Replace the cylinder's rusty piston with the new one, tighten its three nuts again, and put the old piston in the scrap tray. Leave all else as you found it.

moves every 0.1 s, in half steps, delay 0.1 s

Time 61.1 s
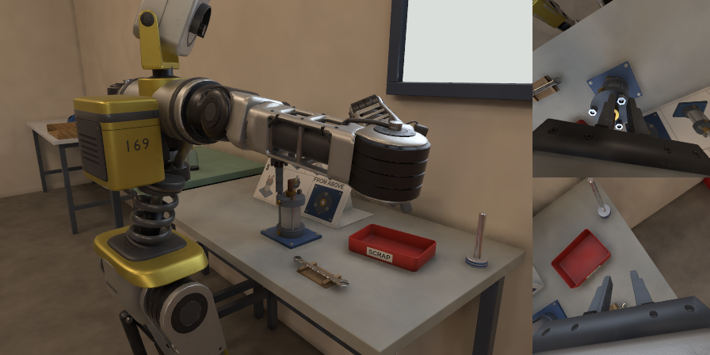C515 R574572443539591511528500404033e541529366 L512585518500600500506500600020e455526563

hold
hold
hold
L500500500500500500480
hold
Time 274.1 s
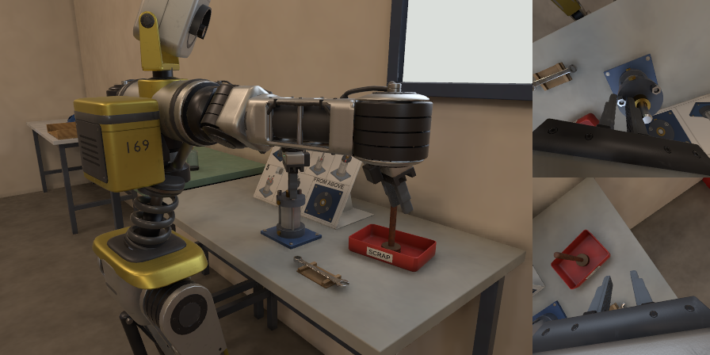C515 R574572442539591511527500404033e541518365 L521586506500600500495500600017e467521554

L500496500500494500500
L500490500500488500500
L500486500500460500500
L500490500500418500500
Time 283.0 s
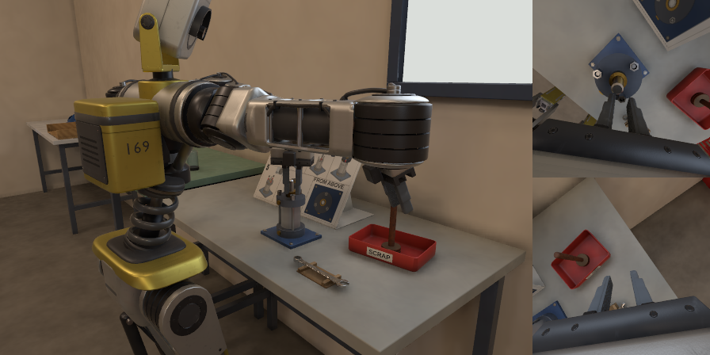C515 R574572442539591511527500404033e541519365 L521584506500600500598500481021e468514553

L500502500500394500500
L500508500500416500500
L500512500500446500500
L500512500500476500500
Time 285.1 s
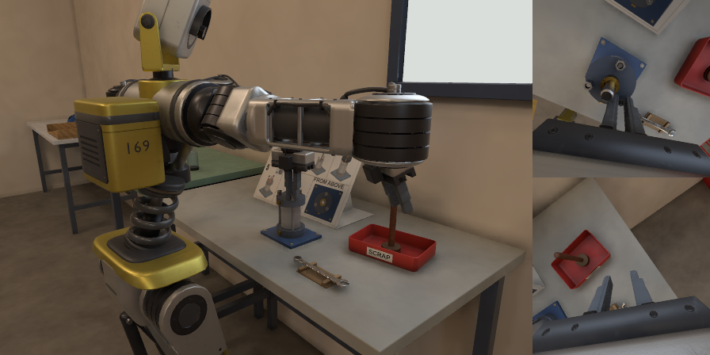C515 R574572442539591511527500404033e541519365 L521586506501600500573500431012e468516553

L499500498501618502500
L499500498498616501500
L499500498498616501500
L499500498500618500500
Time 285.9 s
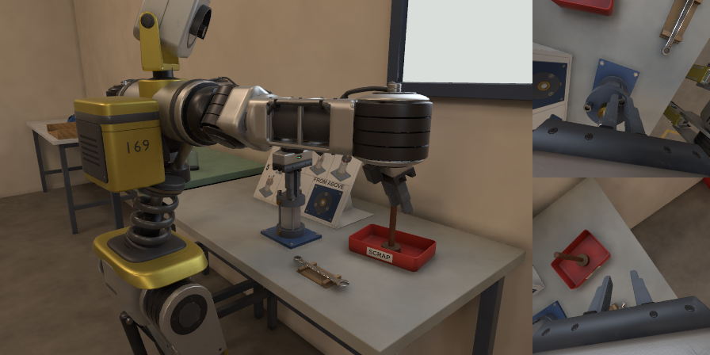C515 R574572442539591511527500404033e541518365 L521586506500600500420500441012e468518553

L500500500500616500500
L500500500500618500500
L500500500501618502500
L500500500501616502500
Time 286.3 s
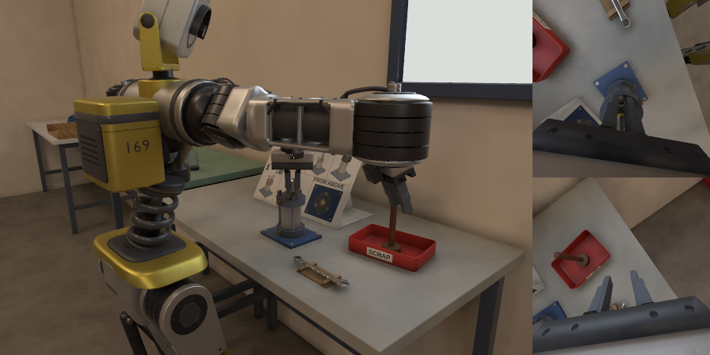C515 R574572442539591511527500404033e541518365 L521586506500600500403500524012e467518553

L500500500500616500500
L500500500498616501500
L500500500500616500500e500498500
L500500500500614500500
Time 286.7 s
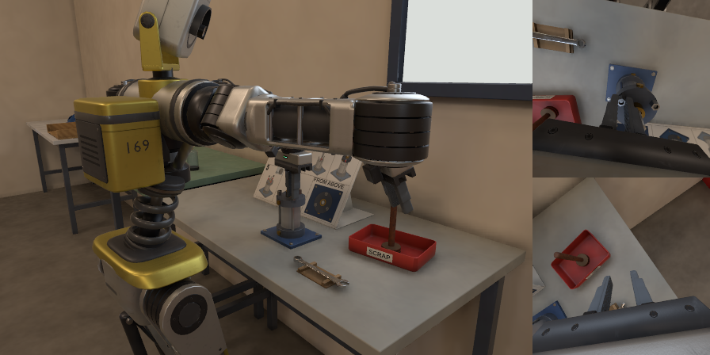C515 R574572442539591511527500404033e541518365 L521586506500600500456500590012e467519553

L500500500500598500500
L500500500500578500500
L500500500500566500500
L499500498500560500500
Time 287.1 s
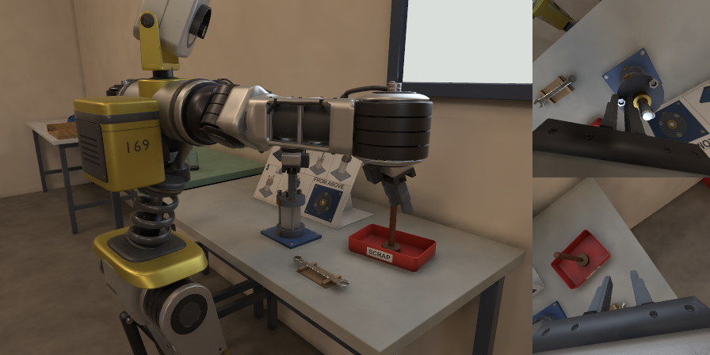C515 R574572442539591511527500404033e541518365 L521586506500600500522500598012e467519553

L499500498500552500500
L499500498500544500500
L499500498500526500500
hold
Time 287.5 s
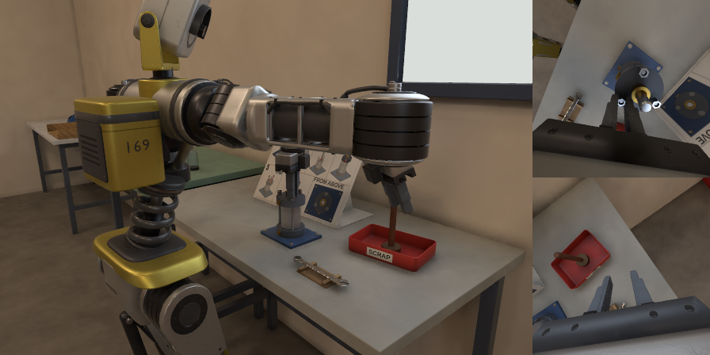C515 R574572442539591511527500404033e541518365 L521586506500600500555500584012e467519553

hold
hold
L499500498500500500510
L499500498500500500504
hold
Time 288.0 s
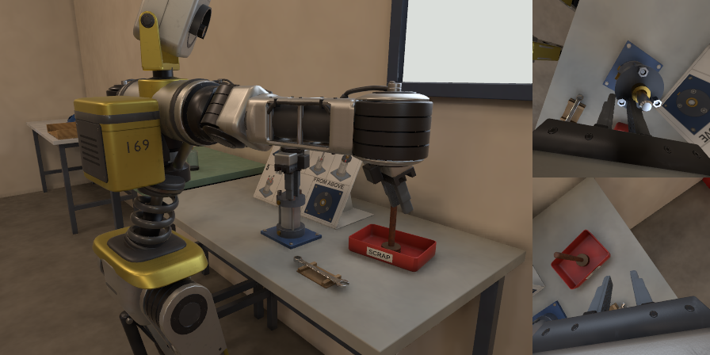C515 R574572442539591511527500404033e541518365 L521586506500600500556500583022e467519553

hold
L501500502
L501494502500498500500
L501486502502494499500
L501470502504478498500
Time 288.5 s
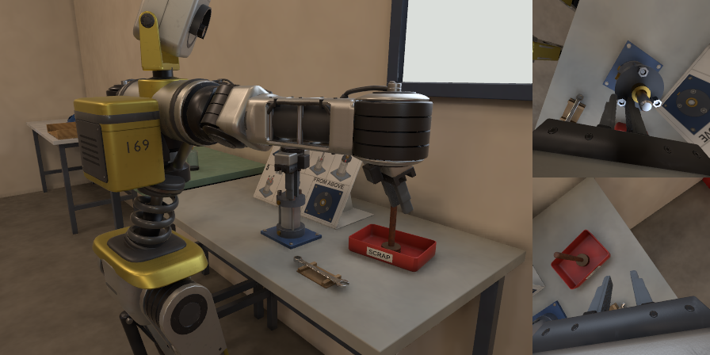C515 R574572442539591511527500404033e541518365 L521586506500600500556500583016e467519553

R498500501 L499458503504460498500
R492504502502506504500 L492452511505442497500
R481510503504512507493 L485454519504426495500e483462511
R467520506506522511500 L477468533503418494500e471468522
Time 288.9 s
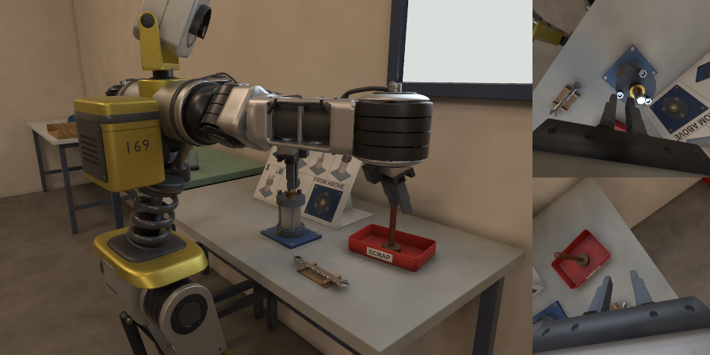C515 R574573442539592511525501403033e541518365 L520578507502600503531496595016e467514554

R451528510507532514500 L469482544504414491500e461476529
R438536515510544519500 L463492549504414491500
R427542516512552523500 L460498553503416492500
R422544516510556524500 L459500555502418490500
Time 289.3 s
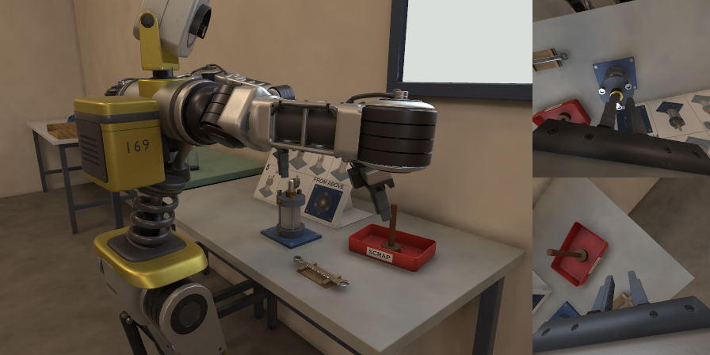C515 R566577444533594509507507400026e544521368 L515573515504600508476494597016e459508560

R421544517508556523500 L459500555503418489500
R422546516506556524500 L458500554502418487500
R431550514505558522500 L458500554500418487500
R445552511501556520500 L459500555500418487500
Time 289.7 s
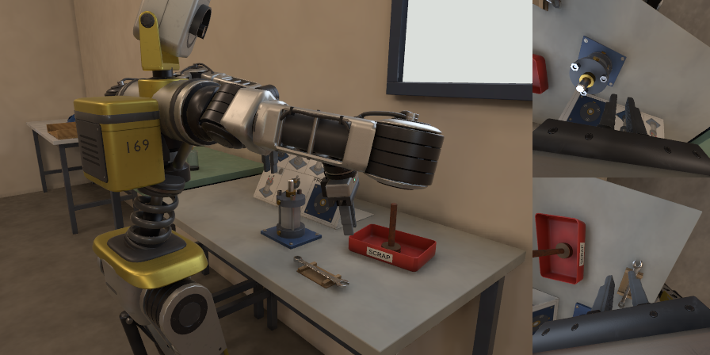C515 R547588448517598505459511409026e549529374 L505573528506599513419498559016e447507567

R456554507500550518500 L459500555501418486500e442494519
R475550504499542516500 L460500553501418484500
R488544502498534513500 L460500553500418482500
R494532501497524508500 L459500555500420482500
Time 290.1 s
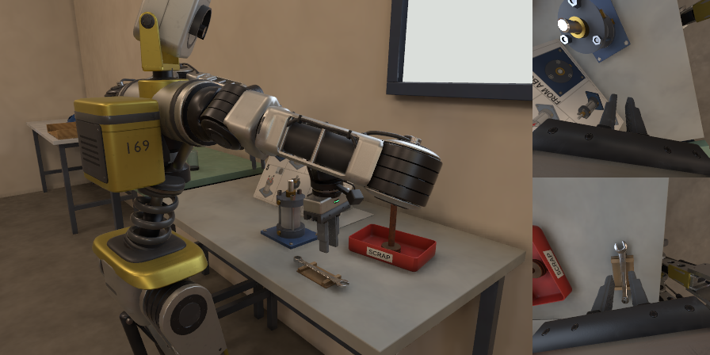C515 R537600450504600501428504431026e550537379 L496573540509598517400509501016e433507572

R498520501500514504500 L456500555498420483500
R499510498 L458500554497420481500
L458500554498420479500
R500500500500500500500 L458500554498420479500e433508501
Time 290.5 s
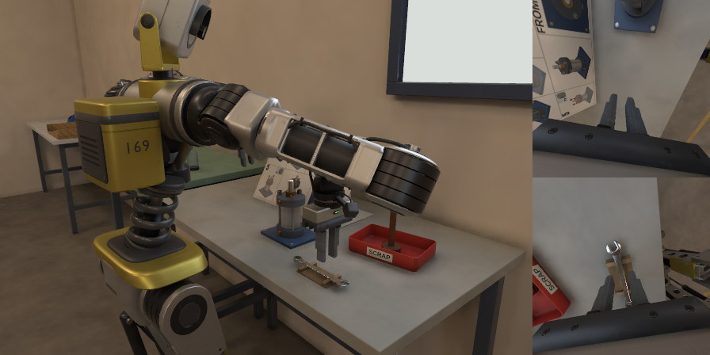C515 R536605450500600500420500441026e550539379 L487573552510597522420521444016e419510574

L459500555497420477500e435504496
L461500554497420477500e432510495
L458500554497420477500
L459500555496422475500
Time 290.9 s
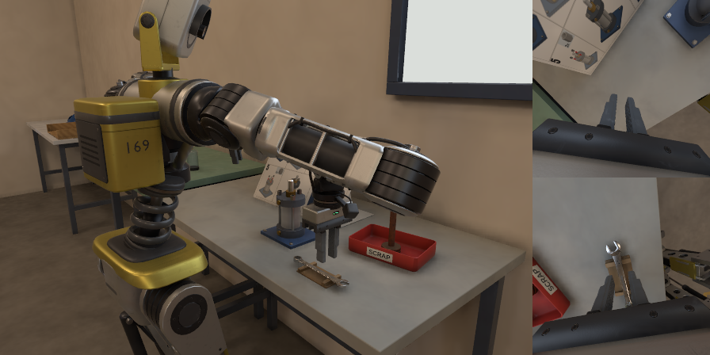C515 R536605450500600500420500441026e550539379 L478573563513596526470529409016e404512574

L458500554495422473500
L458500554495422473500
L459498555497422472500
L459500555496422471500
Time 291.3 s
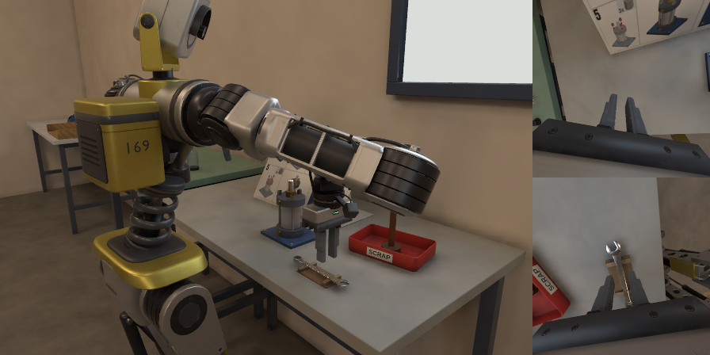C515 R536605450500600500420500441026e550539379 L469573575515594531531525408016e390516571

L460500553493424470500
L463500546494432471500
L470498541494444476500
L479498529496460484500
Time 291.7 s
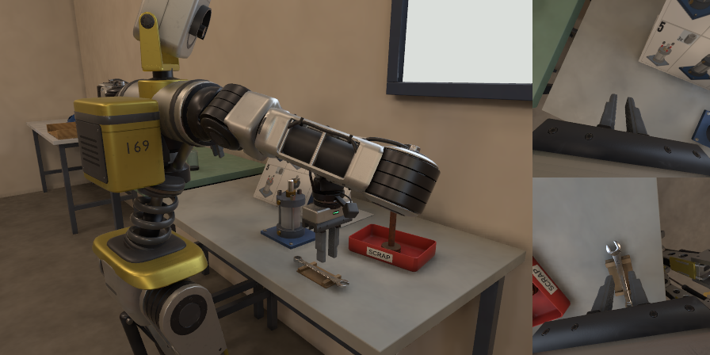C515 R536605450500600500420500441026e550539379 L460573587517592535579509440016e379519566

L487500518499474489500
L493502508500488496500
hold
L500500500
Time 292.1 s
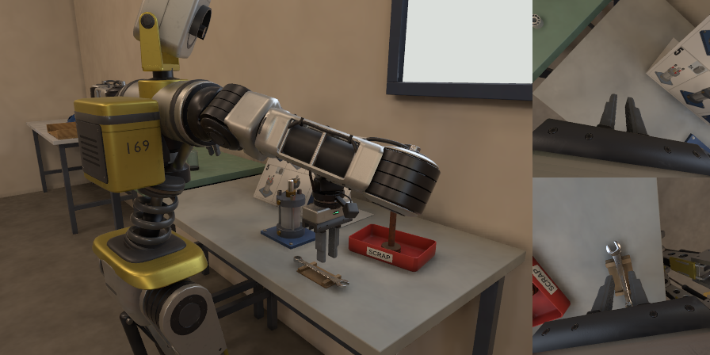C515 R536605450500600500420500441026e550539379 L457573591517591537591500458016e376519564

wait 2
R497502504
R494508510
R488516520499500503500
R483522527497498504500
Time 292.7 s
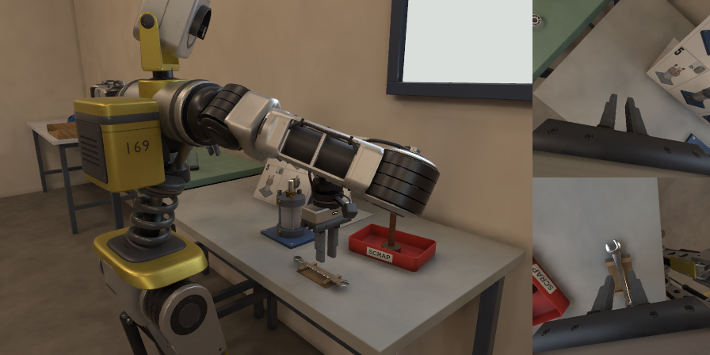C515 R536605451500600500420500441026e550540380 L457573591517591537591500458016e376519564

R480526531e510532540
R480530531498498501500
R484530524499498503500
R488530515499500503500
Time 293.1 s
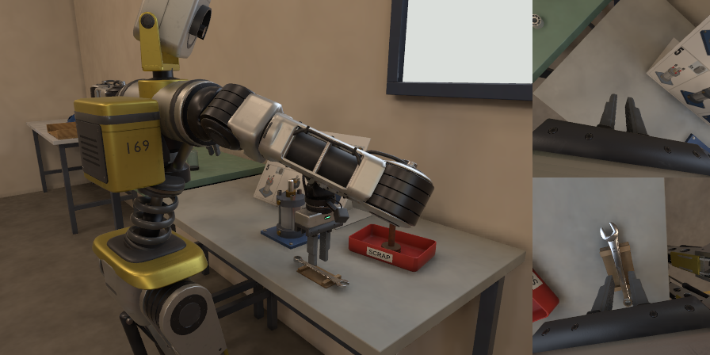C515 R532610456499600499420498440026e552547389 L457573591517591537591500458016e376519564

R495524507
R497518504
R500512500
R500508500
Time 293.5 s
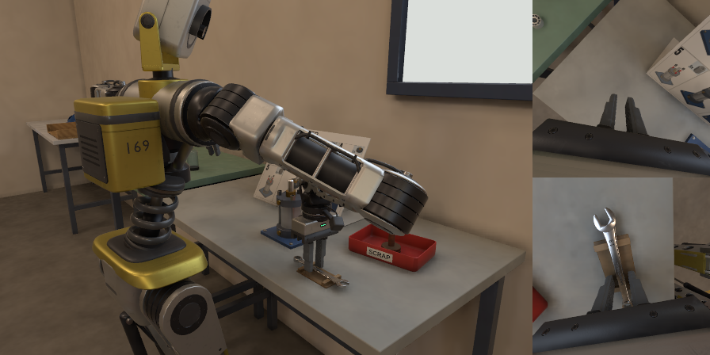C515 R530616459497600498420497439026e552551391 L457573591517591537591500458016e376519564

R500504500
hold
R500500500500500500475
hold
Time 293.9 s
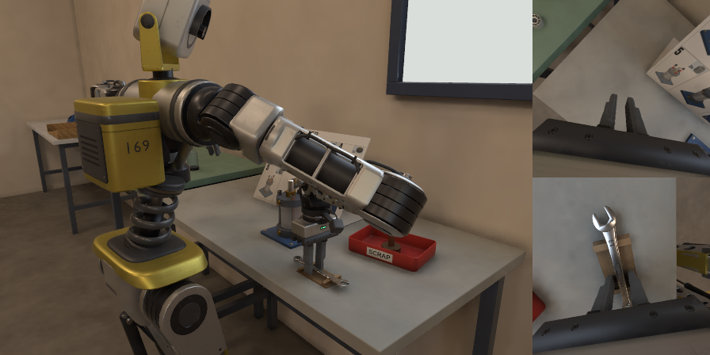C515 R530617459497600498420497439026e551552391 L457573591517591537591500458016e376519564

hold
hold
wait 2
R500494500
R501486502501498497500
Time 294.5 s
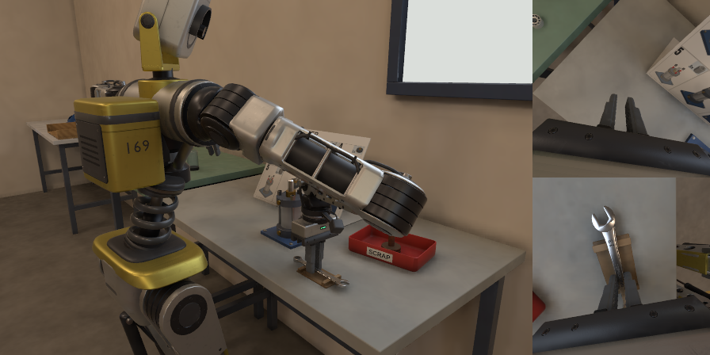C515 R530617459497600498420497439012e551552391 L457573591517591537591500458016e376519564

R504472503501492497500
R507460505501480497500
R514450513504460498500
R520444521504442498500
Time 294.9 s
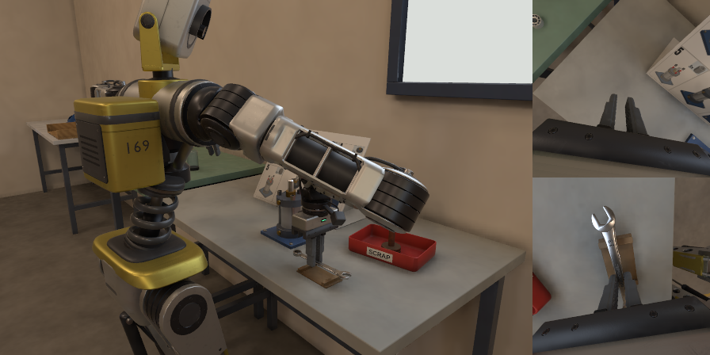C515 R531613460499600499423498436012e552550392 L457573591517591537591500458016e376519564

R527440526502422499500
R531440529500408500500
R533440532499402498500
R533442532499398498500
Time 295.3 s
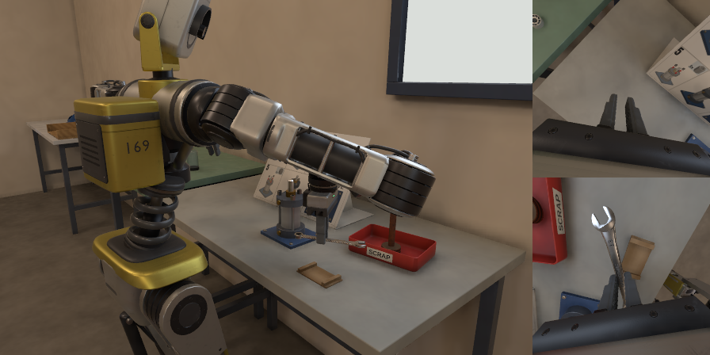C515 R536599465500600501471500404012e556545395 L457573591517591537591500458016e376519564

R533442532500398500500e518470529
R533444532500398500500e516472530
R529452539500398500500e514478540 L500500500
R527462547500398500500
